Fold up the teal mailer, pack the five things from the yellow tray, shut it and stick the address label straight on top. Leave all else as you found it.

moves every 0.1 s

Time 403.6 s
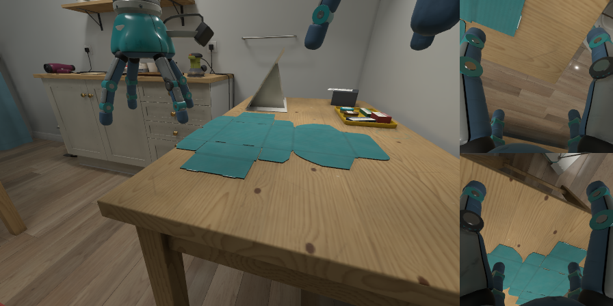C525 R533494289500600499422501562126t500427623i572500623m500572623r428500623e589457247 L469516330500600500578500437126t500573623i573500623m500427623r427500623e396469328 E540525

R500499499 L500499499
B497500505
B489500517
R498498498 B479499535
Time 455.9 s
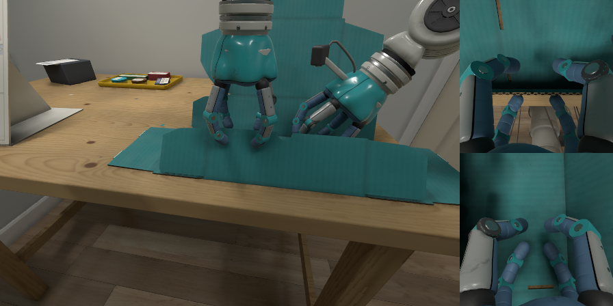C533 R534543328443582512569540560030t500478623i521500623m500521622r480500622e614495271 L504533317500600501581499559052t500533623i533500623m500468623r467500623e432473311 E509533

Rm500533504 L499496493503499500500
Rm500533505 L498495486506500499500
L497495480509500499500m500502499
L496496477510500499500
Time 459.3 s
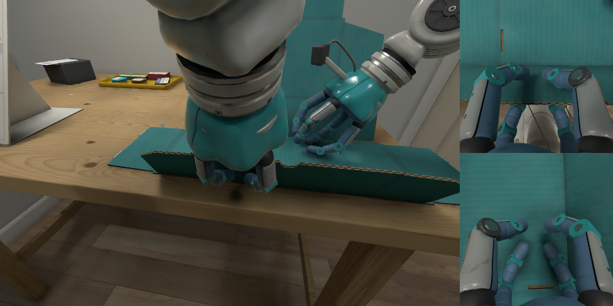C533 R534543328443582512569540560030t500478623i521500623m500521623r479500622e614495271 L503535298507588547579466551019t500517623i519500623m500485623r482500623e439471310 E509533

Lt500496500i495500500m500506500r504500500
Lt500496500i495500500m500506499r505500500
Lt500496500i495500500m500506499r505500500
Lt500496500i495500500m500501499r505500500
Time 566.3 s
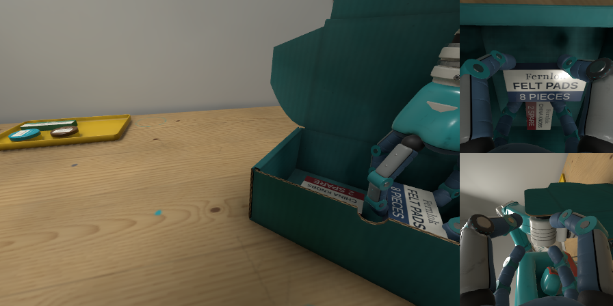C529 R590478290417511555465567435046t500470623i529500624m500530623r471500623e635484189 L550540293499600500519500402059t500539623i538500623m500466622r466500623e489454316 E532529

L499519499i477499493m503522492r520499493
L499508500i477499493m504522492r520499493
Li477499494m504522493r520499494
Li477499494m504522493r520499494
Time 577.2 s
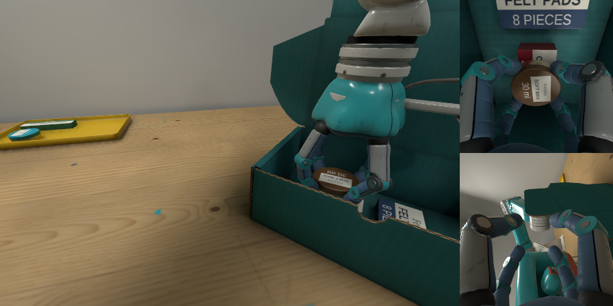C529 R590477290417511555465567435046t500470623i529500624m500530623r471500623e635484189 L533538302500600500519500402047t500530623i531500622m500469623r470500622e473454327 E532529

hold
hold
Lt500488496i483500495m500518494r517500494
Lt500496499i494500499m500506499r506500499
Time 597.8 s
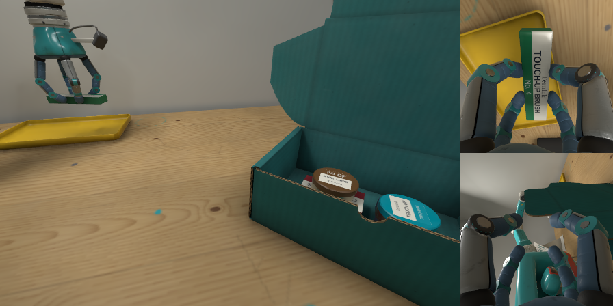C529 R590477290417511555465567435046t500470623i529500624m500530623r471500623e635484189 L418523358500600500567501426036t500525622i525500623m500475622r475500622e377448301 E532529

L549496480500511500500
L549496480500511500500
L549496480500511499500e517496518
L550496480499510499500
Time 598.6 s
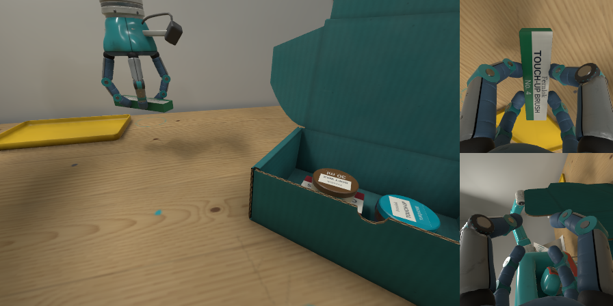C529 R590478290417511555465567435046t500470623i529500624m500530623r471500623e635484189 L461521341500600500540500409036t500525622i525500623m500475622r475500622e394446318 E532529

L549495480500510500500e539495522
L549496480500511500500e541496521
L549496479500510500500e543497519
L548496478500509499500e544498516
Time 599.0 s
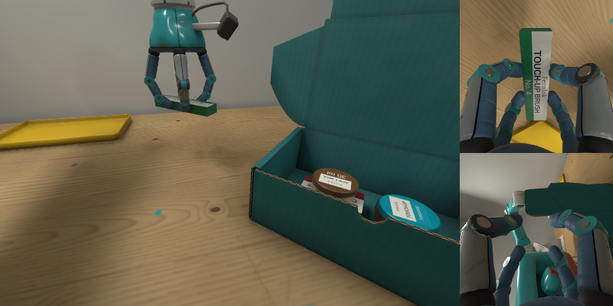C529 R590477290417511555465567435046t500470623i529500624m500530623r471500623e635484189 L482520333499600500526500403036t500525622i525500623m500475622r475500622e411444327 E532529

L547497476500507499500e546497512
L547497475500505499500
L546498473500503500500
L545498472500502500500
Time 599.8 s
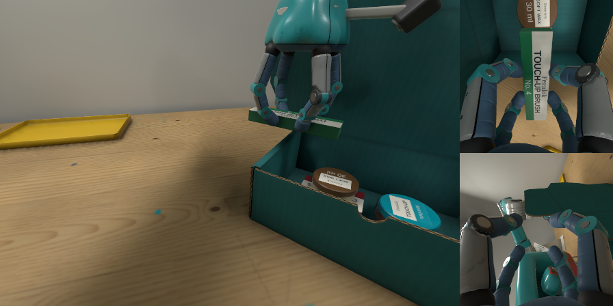C529 R590477290417511555465567435046t500470623i529500624m500530623r471500623e635484189 L522519311499600500519500402036t500525622i525500622m500475622r475500622e453444331 E532529

L542503472i479501490r520501491e546505488
L537509475i479501490r520501491e542508487
L524521484i479502490r520502491
L510530493i479502490r520502491
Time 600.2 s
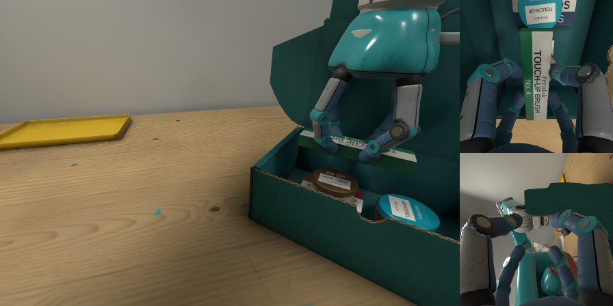C528 R590477290417511555465567435046t500470623i529500624m500530623r471500623e634484190 L535526302499600500519500402036t500525622i525500622m500475622r475500622e471448326 E532529

L501528498i479502490r520502491
L499518499i479502490r520502491
L499507499i479502490r520502491
L499501500i479502490r520502491
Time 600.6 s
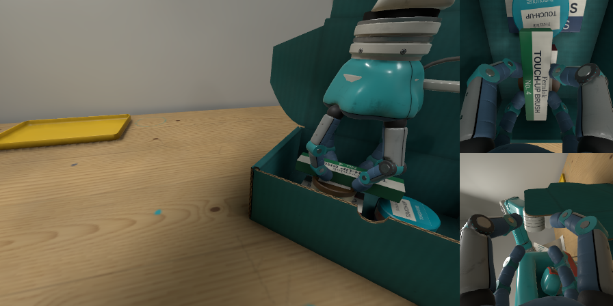C529 R590477290417511555465567435046t500470623i529500624m500530623r471500623e635484189 L536533302500600500519500402036t500525622i525500622m500475622r475500622e473453327 E532529

Li479502490r520502491
Li479502490r520502491
Li479502490r520502491
Li479502490r520502491 E498500
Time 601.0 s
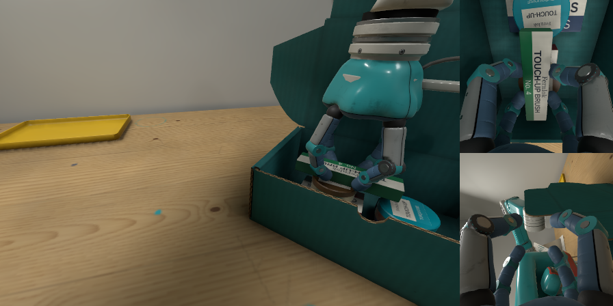C529 R590477290417511555465567435046t500470623i529500624m500530623r471500623e635484189 L535533302500600500519500402036t500525622i525500622m500475622r475500622e473453327 E532529

Li479502490r520502491 E483498
Li479502490r520502491 E455493
L500499499i479502490r520502491 E425488
Li479502490r520502491 E407485
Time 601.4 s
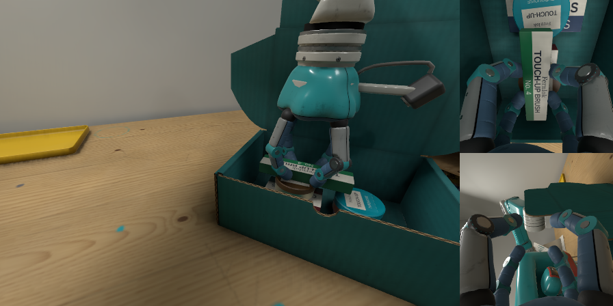C527 R575478306408511538479567429046t500470623i529500624m500530623r471500623e640485217 L520534307500600500538500408036t500525622i525500622m500475622r475500622e454454319 E521527

Li479502490r520502491 E410485
Li479502490r520502491 E435489
Li479502490r520502491
Li479502490r520502491
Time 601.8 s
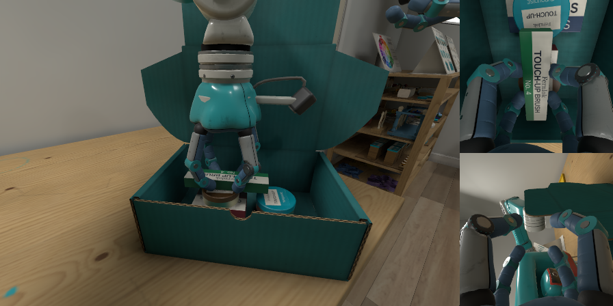C524 R551479323401511512499567426046t500470623i529500624m500530623r471500623e637486254 L498535309500600500562500421036t500525622i525500622m500475622r475500622e431455303 E505524

Li479502490r520502491
Li479502490r520502491
Li479502490r520502491
Li479502490r520502491
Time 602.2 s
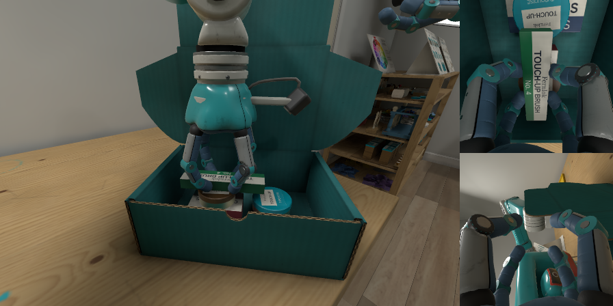C524 R551479323401511511499567426046t500470623i529500624m500530623r471500623e637486255 L497535309500600500562500422036t500525622i525500622m500475622r475500622e430455302 E505524

Rt500498500i502500499m500502500r498500500 Lt500487495i481502492m500519492r518502493
Rr497500500 Lt500494498i491501497m500509497r508501497
Ri503500500 Lt500501500i501500500m500499500r499500500
Ri502500500 Lt500502500i502500500m500498500r498500500
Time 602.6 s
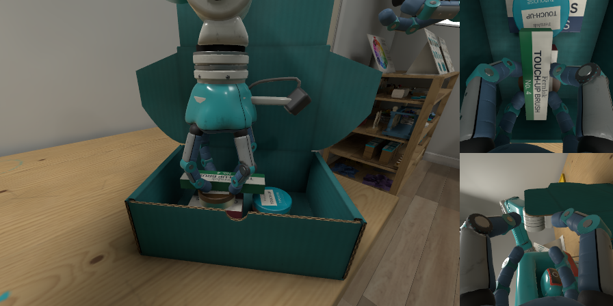C524 R551479323401511511499567426049t500469623i531500623m500531623r468500623e637486255 L497535309500600500562500422040t500526623i527500623m500473623r473500623e430455302 E505524

Lt500503500i502500500m500498500r498500500
Lt500503500i503500500m500497500r497500500
Lt500505500i505500500m500495500r495500500
Lt500505500i506500500m500494500r494500500
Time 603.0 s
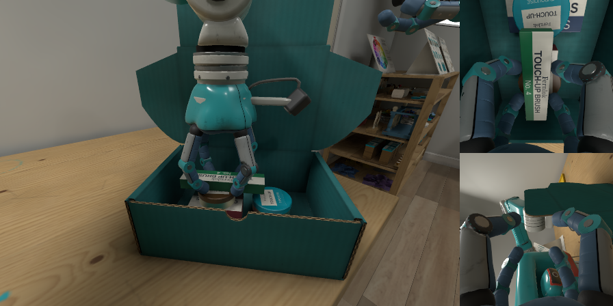C524 R551479323401511511499567426049t500469623i532500623m500531623r468500623e637486255 L497535309500600500562500422048t500531623i531500623m500469623r470500623e430455302 E505524

Li503500500m500496500r496500500
L500498499
hold
L500497499
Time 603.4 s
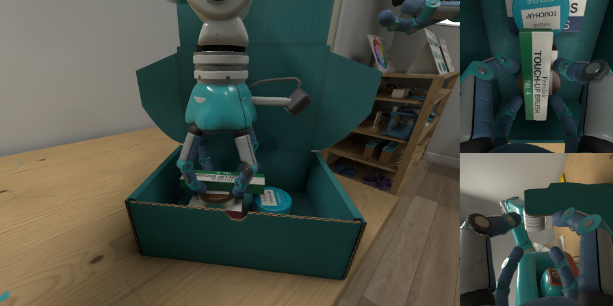C524 R551479323401511511499567426049t500469623i532500623m500531623r468500623e637486255 L497535309500600500562500422054t500533623i533500623m500466623r467500623e430455302 E505524

L500495500
L500485499
L500474498
L502469487
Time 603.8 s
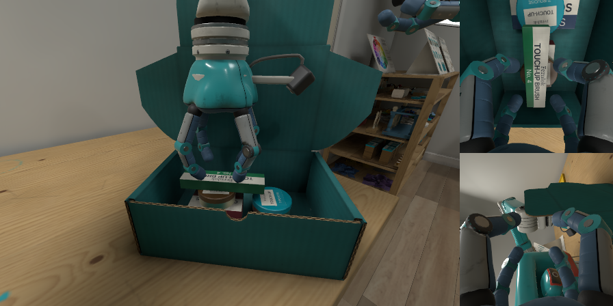C524 R551479323401511511499567426049t500469623i532500623m500531623r468500623e637486255 L497528309500600500562500422054t500533623i533500623m500466623r467500623e429452301 E505524

L507472470
L510482458
L511493453e515487496
L508508462e516495498
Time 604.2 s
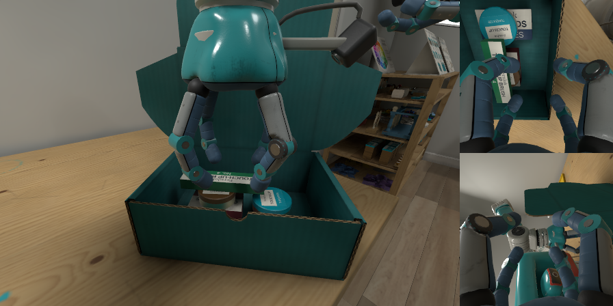C524 R551479323401511511499567426049t500469623i532500623m500531623r468500623e637486255 L501522291500600500562501422054t500533623i533500623m500466623r467500623e433445299 E505524

L505522479
L502529494
R500498500 L502527504
R500498506501500500500 L503517512
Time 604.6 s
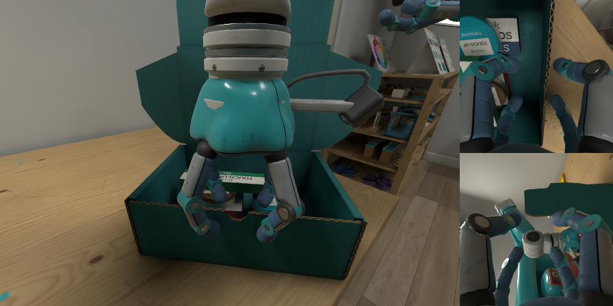C524 R551479324401511511499567426049t500469623i532500623m500531623r468500623e637486255 L503534290499600500562500422054t500533623i533500623m500466623r467500623e438450301 E505524

R501498515502500500500 L504506519
R501499522502500500500 L504500524
R502499524502500500500 L504499524t500499500i498500500m500502500r502500500
R498499521502500500500 L505499523t500495499i492500499m500507499r507500499
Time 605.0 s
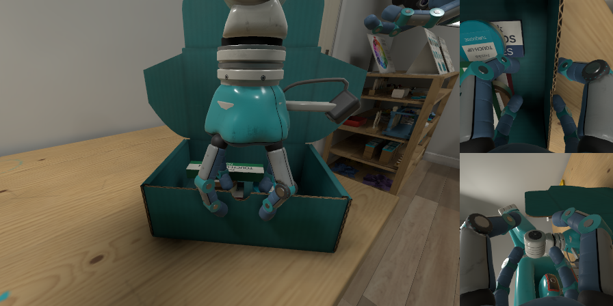C524 R551479333401510511499569428049t500469623i532500623m500531623r468500623e633487261 L504534300499600500562500422053t500533623i532500623m500467623r466500623e438453301 E505524

R493500516502500500500 L505498523t500493499i490500498m500510498r510500498
R488501510 L504493515t500496499i493500498m500507498r507500498
R485501505 L501485503t500504501i506500501m500495501r496500501
R489500501 L499472496500499499500t500505501
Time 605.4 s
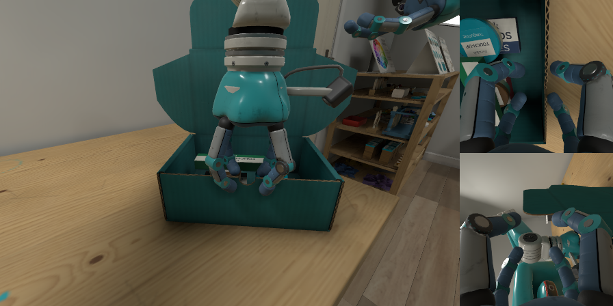C524 R546480337401510511499570429049t500469623i532500623m500531623r468500623e628488267 L506531305500600500562500422046t500531623i528500622m500471622r470500622e438453301 E505524

R495499499 L497461496500498498500
L487463501498490496500e476478495
L475473507495479492500r499500500
R499498499 L466482511493472488500
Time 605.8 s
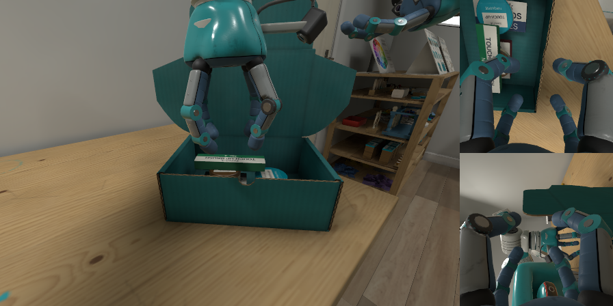C524 R545480337401510511499570429049t500469623i532500623m500531623r468500623e628488267 L499517306509600497577491437052t500533623i533500623m500467623r466500623e427445299 E505524

L463488512493470487500
L463491512493469488500
L464491512493469488500
L464491512493470487500
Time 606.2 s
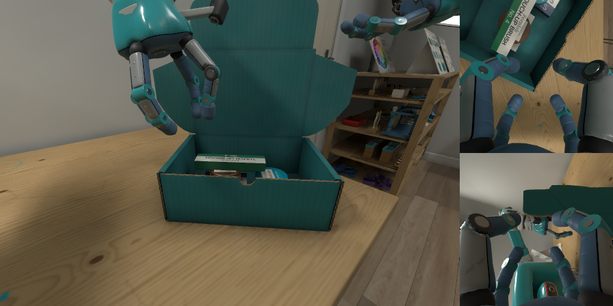C524 R545480337401510511499570429049t500469623i532500623m500531623r468500623e628488267 L483513312530595496593469479053t500533623i533500623m500467623r466500623e403447294 E505524

L464491512493470487500
L464491512493470488500e455500472
L464491511493470488500
L464488515495474487500
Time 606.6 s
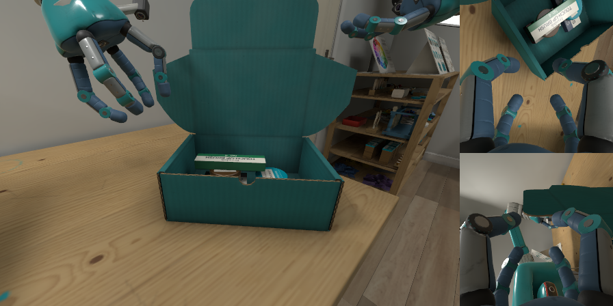C524 R545480337401510511499570429049t500469623i532500623m500531623r468500623e628488267 L468510317548588504585452523053t500533623i533500623m500467623r466500623e383447282 E505524

L465484520499480486500
L476481523506496488500
L491480524513514493500
L501480525517525496500
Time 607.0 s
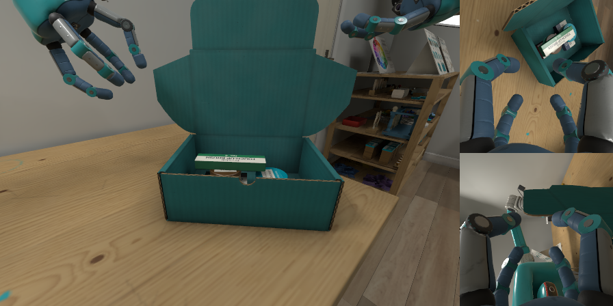C524 R545480337401510511499570429049t500469623i532500623m500531623r468500623e628488267 L461502327561578512577438515053t500533623i533500623m500467623r466500623e373451273 E505524

L505481524518528497500
L505481522519529498500
L506480522519529498500
L506481522519528498500
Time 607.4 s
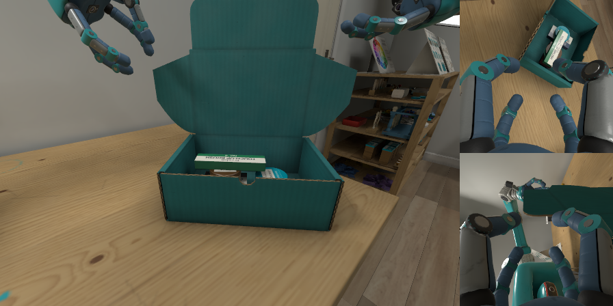C524 R545480337401510511499570429049t500469623i532500623m500531623r468500623e628488267 L463494338567574505571438466053t500533623i533500623m500467623r466500623e378455280 E505524

L505482522519528498500e518505517
L504483519516524498500
L504486514513519498500
L503492508508511499500
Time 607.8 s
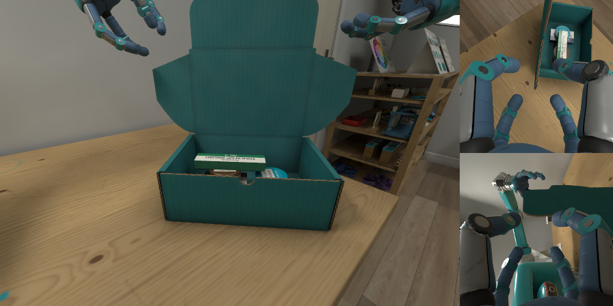C524 R545480337401510511499570429049t500469623i532500623m500531623r468500623e628488267 L465488345569572499553448433053t500533623i533500623m500467623r466500623e385457287 E505524

hold
L500497499501501500500
hold
hold
hold
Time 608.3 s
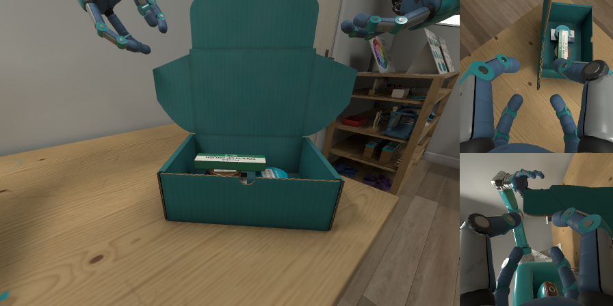C524 R545480337401510511499570429049t500469623i532500623m500531623r468500623e628488267 L465487345569572499552449431053t500533623i533500623m500467623r466500623e386458287 E505524

L500499499e499506500
Le501514504
Le500519503
Re500500500 Le502520504
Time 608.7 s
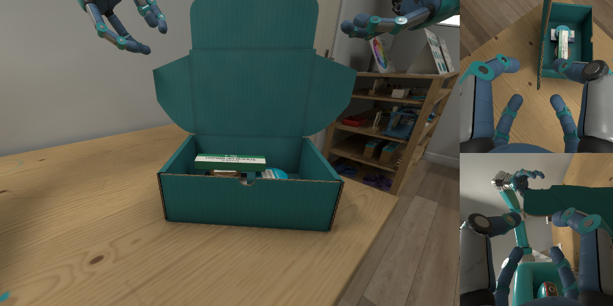C524 R545480337401510511499570429049t500469623i532500623m500531623r468500623e628488267 L465487345570572499552449431053t500533623i533500623m500467623r466500623e386462288 E505524

Le503521504
Le504520504
Le505520504
L500499499
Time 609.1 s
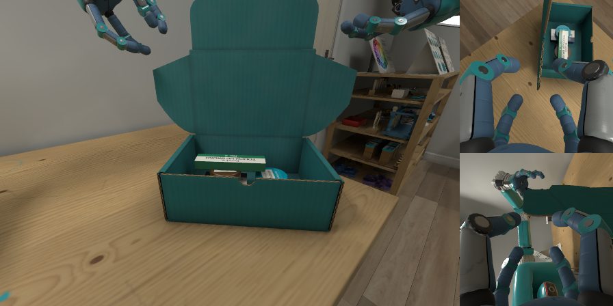C524 R545480337401510511499570429049t500469623i532500623m500531623r468500623e628488267 L465488345569572499552449431053t500533623i533500623m500467623r466500623e388471290 E505524

hold
hold
R486499502500499500500t500502500i498500500m500498500r502500500 L500499499
R472499504500497500500t500504500i495500500m500495500r505500500
